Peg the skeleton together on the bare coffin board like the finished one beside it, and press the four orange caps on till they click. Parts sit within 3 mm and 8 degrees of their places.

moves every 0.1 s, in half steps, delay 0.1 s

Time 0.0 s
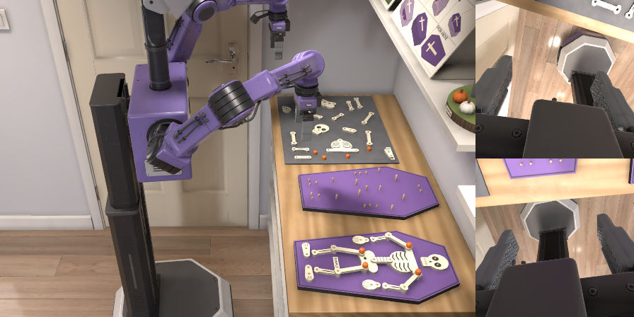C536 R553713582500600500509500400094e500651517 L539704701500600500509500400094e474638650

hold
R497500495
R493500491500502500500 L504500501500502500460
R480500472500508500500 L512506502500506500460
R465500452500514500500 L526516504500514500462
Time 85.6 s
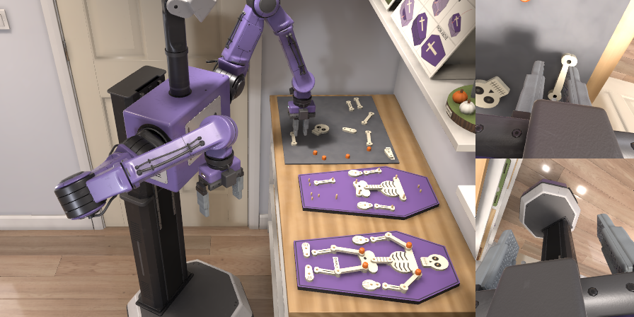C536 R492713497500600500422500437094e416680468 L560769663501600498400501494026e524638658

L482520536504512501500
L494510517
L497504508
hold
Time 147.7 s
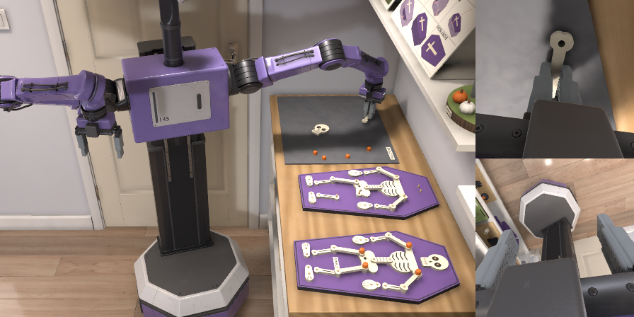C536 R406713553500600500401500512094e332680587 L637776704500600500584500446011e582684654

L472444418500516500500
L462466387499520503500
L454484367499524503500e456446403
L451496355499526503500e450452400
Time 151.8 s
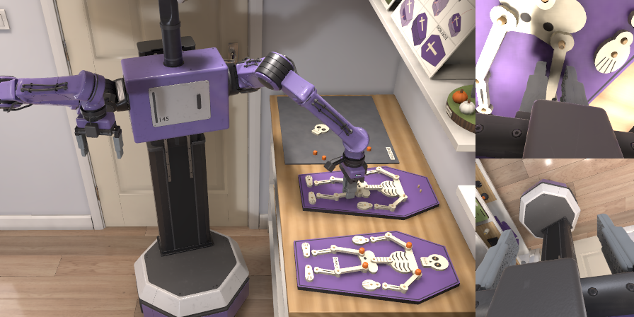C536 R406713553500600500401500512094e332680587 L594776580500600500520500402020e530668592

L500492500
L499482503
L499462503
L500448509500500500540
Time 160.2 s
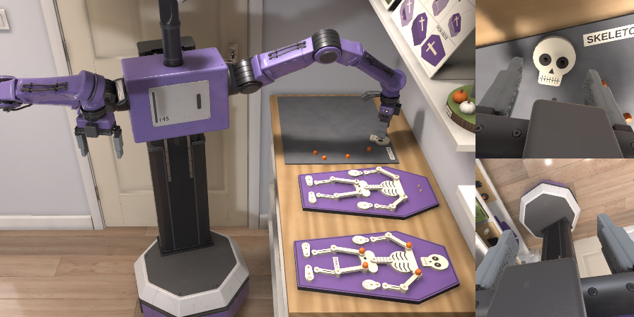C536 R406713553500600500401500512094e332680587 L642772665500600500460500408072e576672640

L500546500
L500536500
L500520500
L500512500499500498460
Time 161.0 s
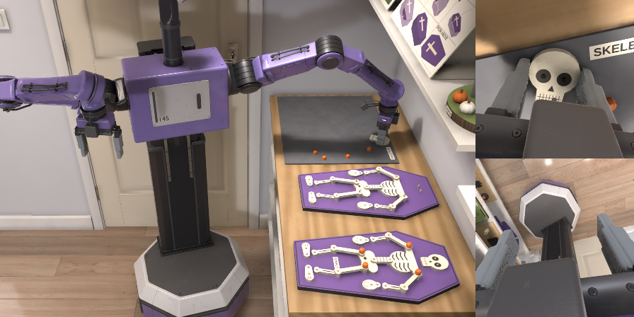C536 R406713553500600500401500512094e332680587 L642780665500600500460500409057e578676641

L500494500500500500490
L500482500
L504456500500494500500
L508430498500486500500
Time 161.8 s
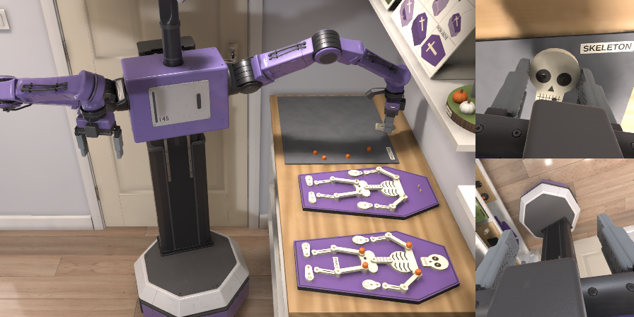C536 R406713553500600500401500512094e332680587 L646763664500600500480500402057e575671640

L550482489500430500500
L542494491500440500500
L528500493500458500500
L514498498499476498500
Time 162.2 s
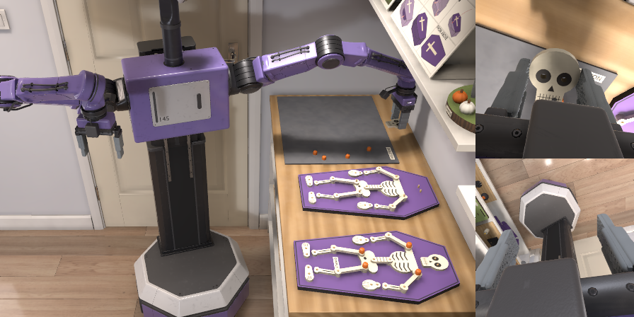C536 R406713553500600500401500512094e332680587 L655759662499600500523501403057e579677641

hold
hold
L500500500
hold
hold
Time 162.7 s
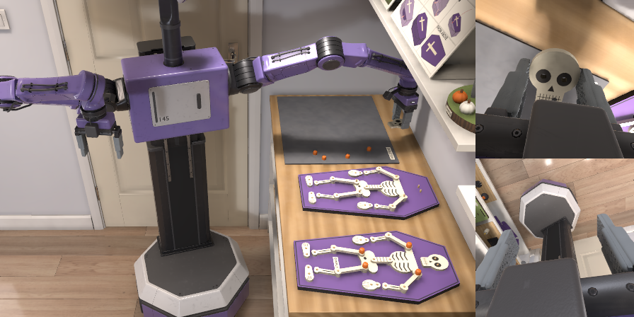C536 R406713553500600500401500512094e332680587 L656759662500600500527500404057e579677642

B502500495
B508500482
L500500496 B515500463
R497502495 B522499447
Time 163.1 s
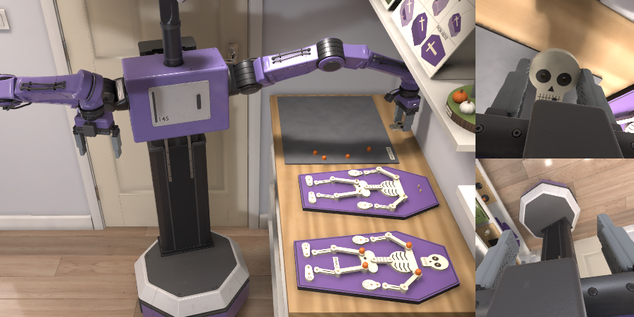C536 R403713553500600499401500515094e331680588 L656759655500600499524499403057e579677638

L498498488 B526499437
L498498492 B527498436
B524499443
B518499457
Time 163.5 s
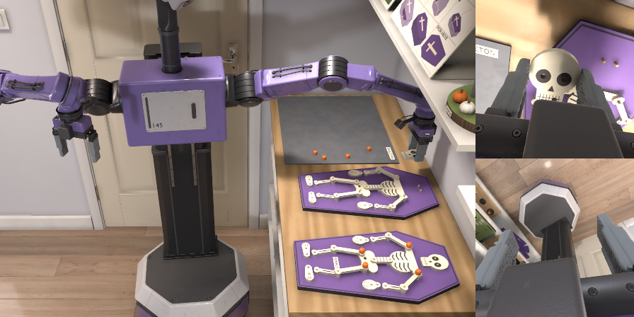C536 R386714551500600500406500534094e322680601 L654759600500600500504500400057e575677599

L501500507 B510500477
L502500509
R504498505 L504500510
hold
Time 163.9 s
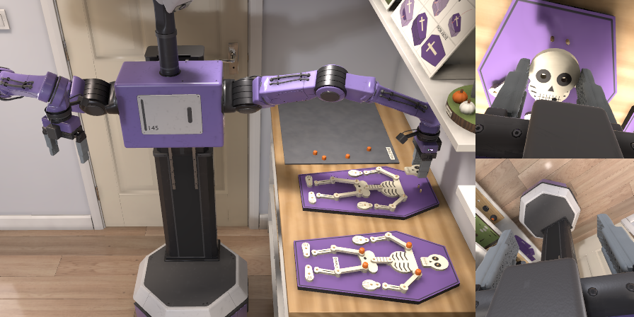C536 R383713551500600500407500538094e321680604 L653759591500600500500500400057e573677591

hold
hold
hold
hold
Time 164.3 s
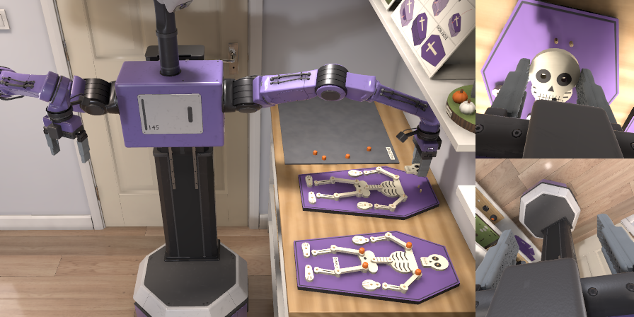C536 R383713551500600500407500538094e321680604 L653759591500600500500500400057e573677592

hold
hold
hold
hold
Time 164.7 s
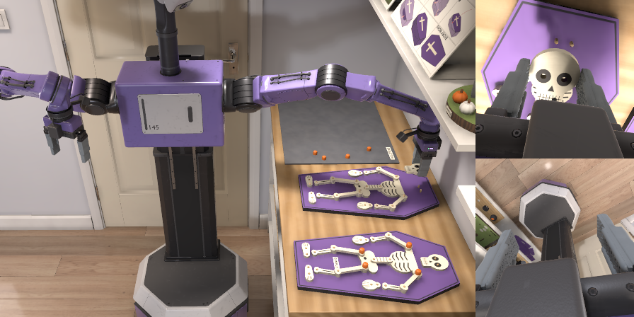C536 R383713551500600500407500538094e321680604 L653759591500600500500500400057e573677592

L502500499
L504504499
L509514495
L513528491
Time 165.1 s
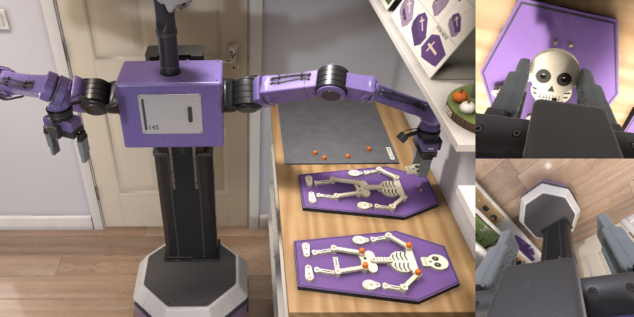C536 R383713551500600500407500538094e321680604 L653760591500600500500500400057e574678592

L518542487
L518548487500502500500
L513540491
L509526495
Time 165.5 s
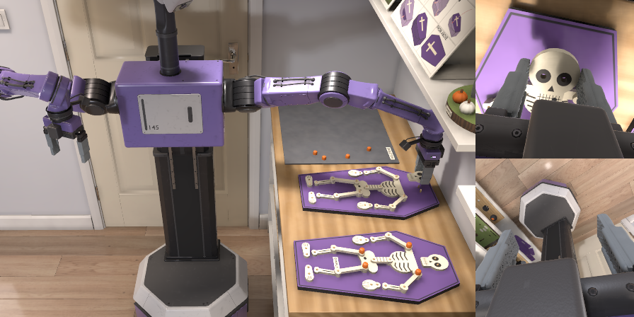C536 R383713551500600500407500538094e321680604 L657768589500600500499500400057e577686594

L504514499
L502508499
hold
hold
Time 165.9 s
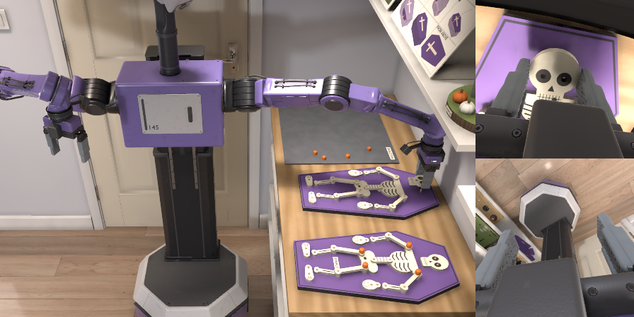C536 R383713551500600500407500538094e321680604 L657770588500600500499500400057e578688594

hold
L500510500
L499520498500498500500
L499528498
L500526500
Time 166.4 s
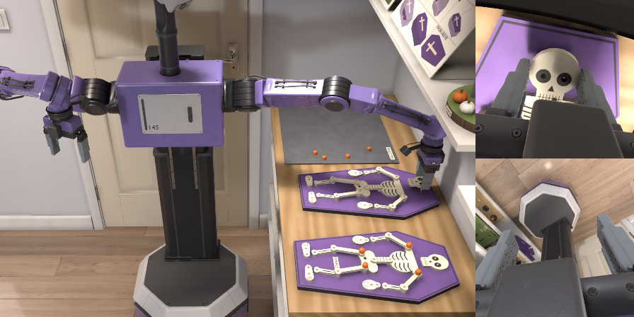C536 R383713551500600500407500538094e321680604 L657772588500600500500500400057e578690594

L500522500
L500518500
L500518500
L498518501
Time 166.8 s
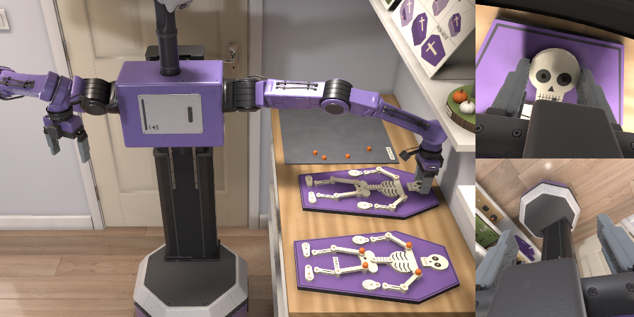C536 R383713551500600500407500538094e321680604 L657776588500600500500500400057e579692595

hold
L500506500
hold
hold
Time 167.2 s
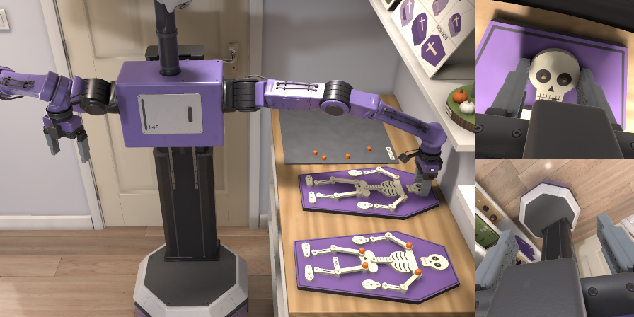C536 R383713551500600500407500538094e321680604 L657778588500600500500500400057e579693595

hold
L500502500500500500510
L500502500500500500508
L500502500
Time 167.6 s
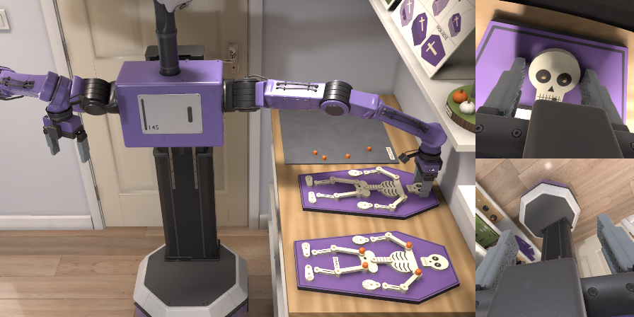C536 R383713551500600500407500538094e321680604 L657778588500600500500500400066e579693595

hold
L498498501
L500492500
L500482500
L500460503
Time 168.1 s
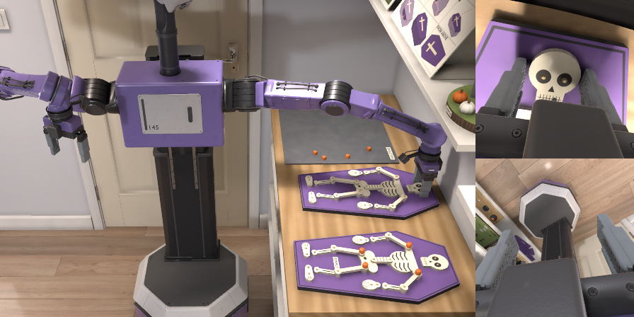C536 R383713551500600500407500538094e321680604 L657778588500600500500500400065e579693595

L495444507500500500465
L487442525
L475454545
L462474578
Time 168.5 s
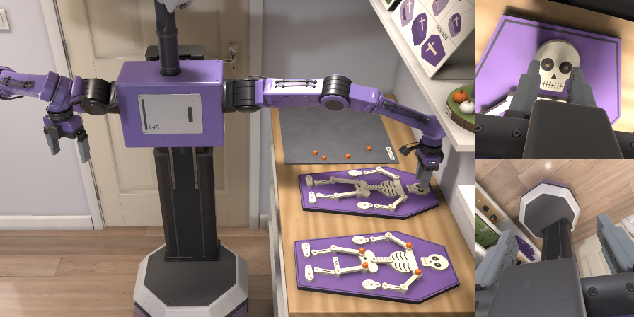C536 R383713551500600500407500538094e321680604 L656770589500600500500500400030e577686594

L450488604e477440498
L440498626e480446504
L433498634
L430498637
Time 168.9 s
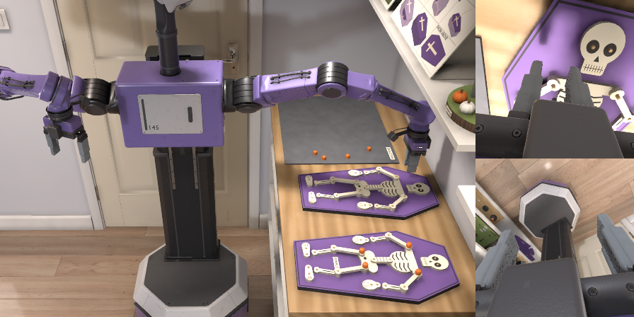C536 R383713551500600500407500538094e321680604 L647766609500600500500500400030e573673595

L430500637
L432506638
L435514633
L443526615
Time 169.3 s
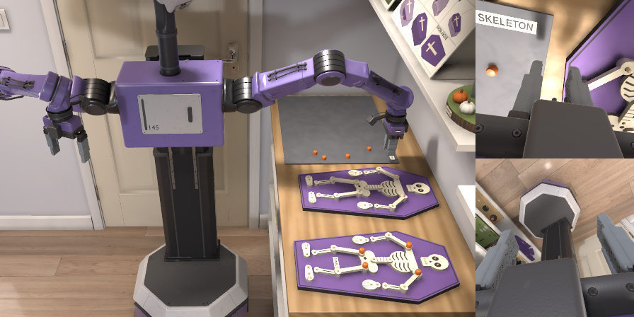C536 R383713551500600500407500538094e321680604 L635767633501600499500499400030e572667601

L454532590e514512525
L469530559e513518512
L482520534e511518501
L493510514
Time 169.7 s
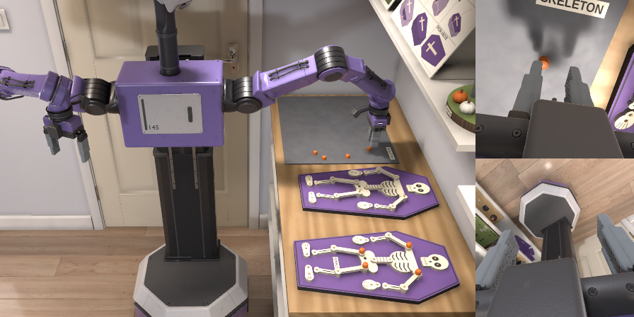C536 R383713551500600500407500538094e321680604 L628771648500600499500499400030e574669604

hold
hold
hold
L501508502
L500518503
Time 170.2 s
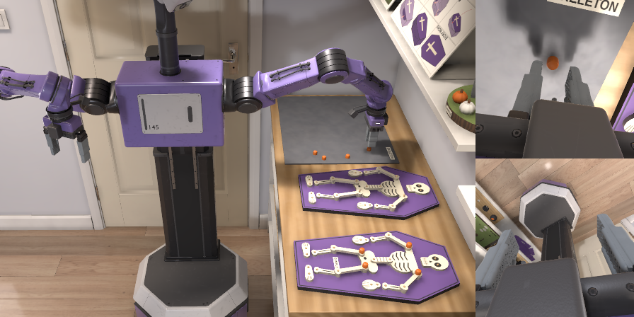C536 R383713551500600500407500538094e321680604 L627773649500600500500500400030e574670604

L500526503
L498530501
L498526501
L498520501
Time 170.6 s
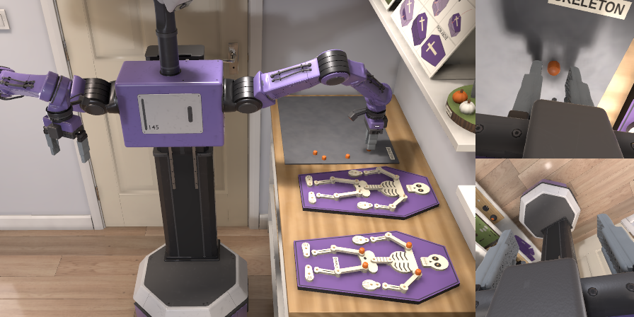C536 R383713551500600500407500538094e321680604 L627776650500600500500500400030e576672605

hold
L500506500500500500470
hold
hold
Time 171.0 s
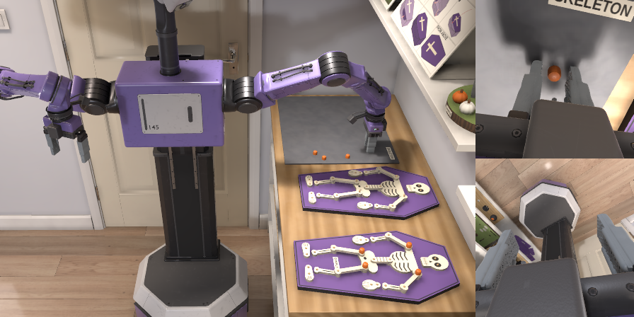C536 R383713551500600500407500538094e321680604 L627779650500600500500500400015e576673606

hold
L500498500
L500492500
L502482499
L502460490
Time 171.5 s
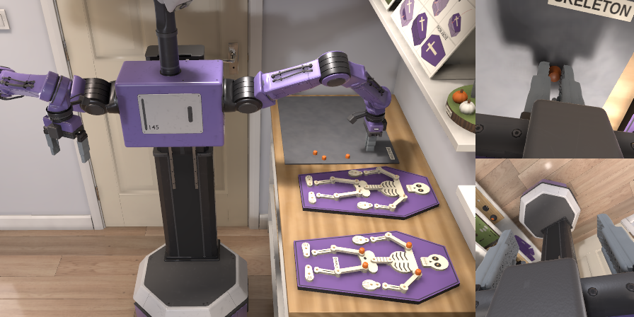C536 R383713551500600500407500538094e321680604 L627779650500600500500500400015e576673606

L506440476
L514436446
L523448414
L531470380
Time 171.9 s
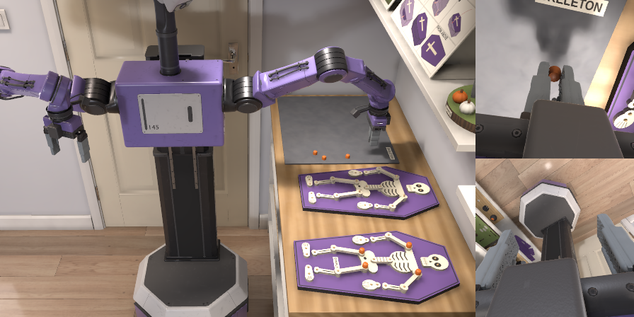C536 R383713551500600500407500538094e321680604 L628769644500600500500500400015e573668602

L537486360
L539498350e483510446
L539502353
L534508371
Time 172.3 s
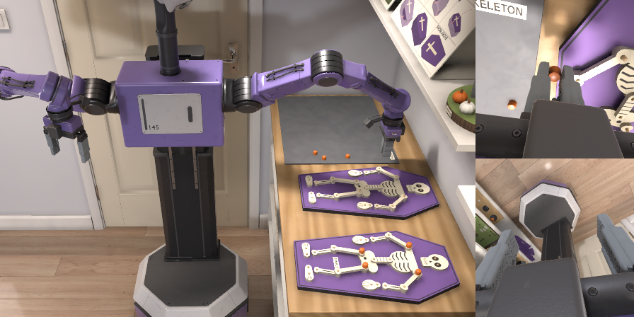C536 R383713551500600500407500538094e321680604 L636766617500600501500501400015e568668591

L526510396
L518510432
L510508460
L504508483
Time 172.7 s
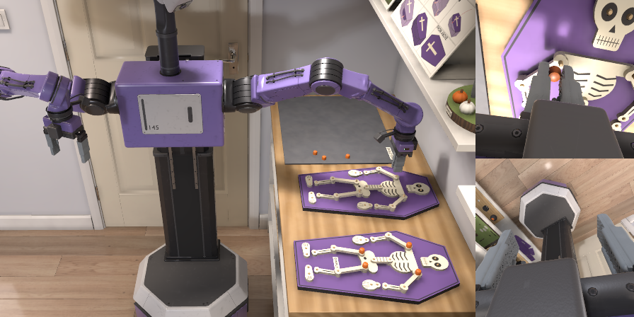C536 R383713551500600500407500538094e321680604 L639768602500600500500500400015e568671588

hold
L500504500
hold
hold
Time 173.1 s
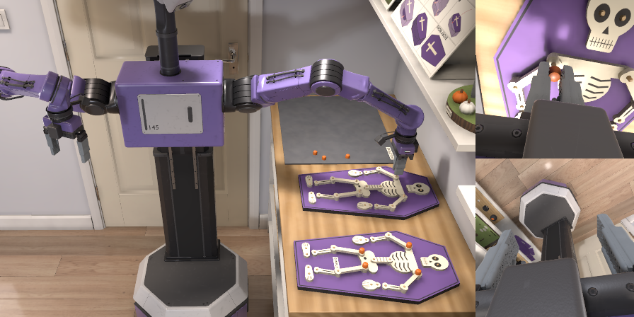C536 R383713551500600500407500538094e321680604 L639769601500600500500500400015e568671588

hold
L500504503
L500508503
L500514503
L500516500
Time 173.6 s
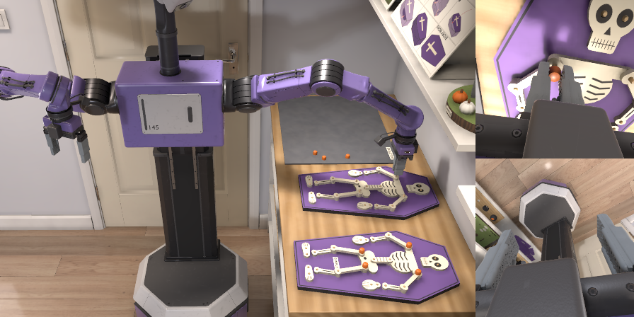C536 R383713551500600500407500538094e321680604 L639770602500600500500500400014e569672588

L500516500
L500514500
L500510500
hold
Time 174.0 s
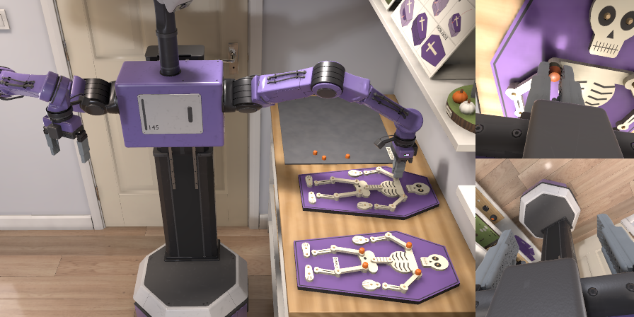C536 R383713551500600500407500538094e321680604 L639773601500600500500500400014e569673588

hold
hold
L500502500500500500510
L500502500500500500509
L500500500
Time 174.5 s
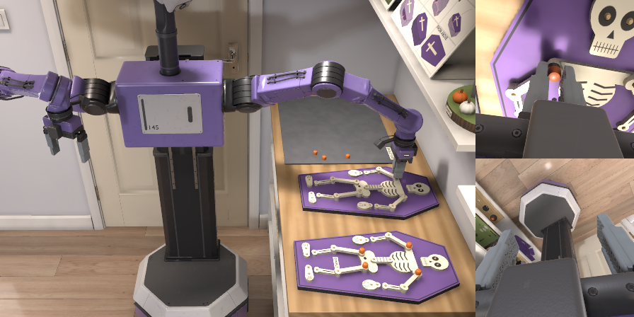C536 R383713551500600500407500538094e321680604 L639773601500600500500500400024e570673588

L500490500
L500480500
L500480500
L500486500
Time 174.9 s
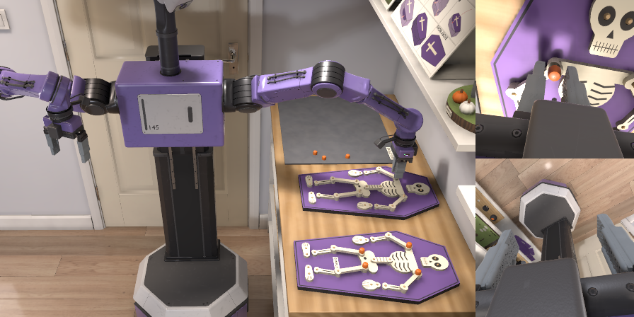C536 R383713551500600500407500538094e321680604 L640771601500600500500500400023e569672588

hold
hold
L500498500
L500498500500500500477
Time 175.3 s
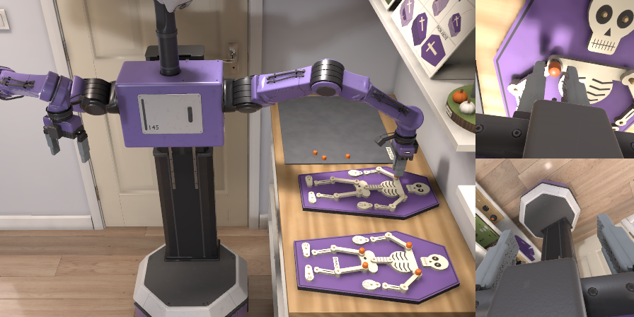C536 R383713551500600500407500538094e321680604 L640770601500600500500500400023e569672588

hold
hold
hold
L500504500
L500508500
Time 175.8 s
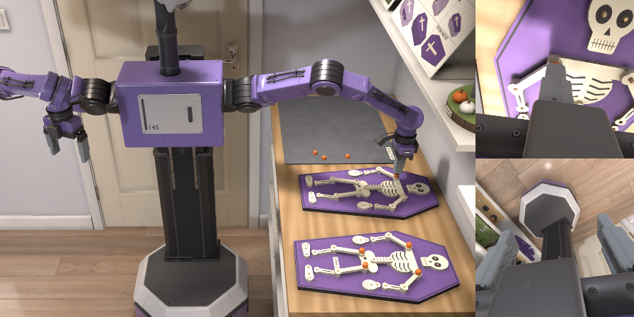C536 R383713551500600500407500538094e321680604 L640770601500600500500500400000e569672588

L500514500
L500516500
L500520500
L500526500
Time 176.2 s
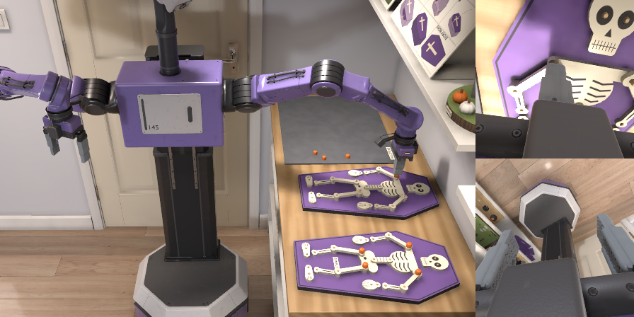C536 R382713551500600500407500538094e321680604 L640771601501600500500500400000e569672588

L500530500
L500532500
hold
L498532501
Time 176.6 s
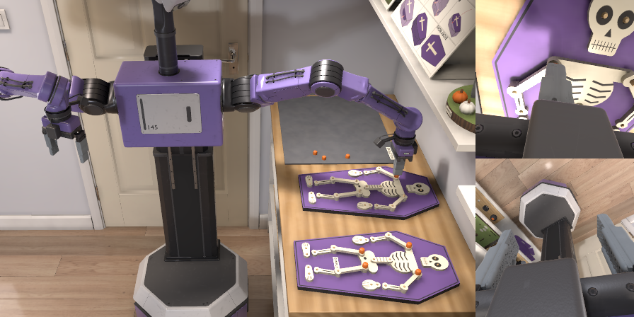C536 R382714551500600500407500538094e321680604 L640771601502600500500500400000e570673588

hold
hold
L498514501
L498498501
L498490501e495494494
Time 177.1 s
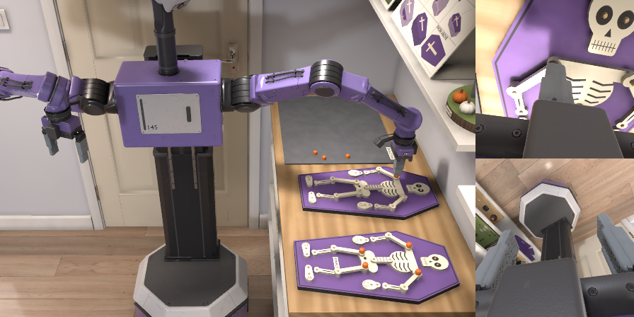C536 R382714551500600500407500538094e321680604 L640771601502600500500500400000e569673588

L497484503501500502530
L485476513
L473472526500500500500
L451480550
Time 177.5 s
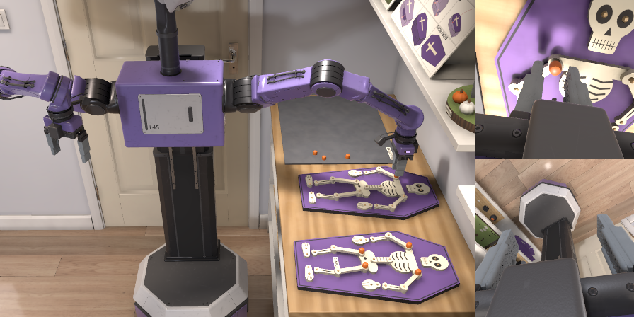C536 R383713551500600500407500538094e321680604 L639769602500600500500500400030e568671587

L432490572
L411498593
L400500602
L396504609e480462520
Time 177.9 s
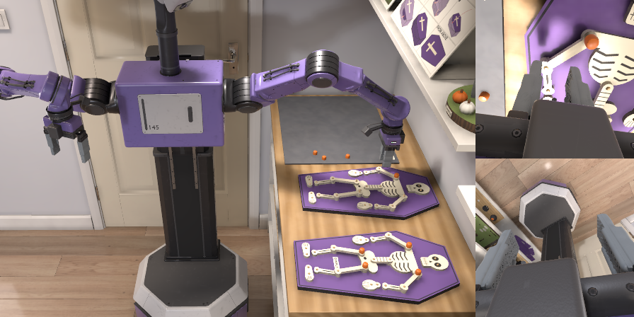C536 R383713551500600500407500538094e321680604 L626766615500600500500500400030e563661589

L397512605
L412524591
L430534571
L452532549
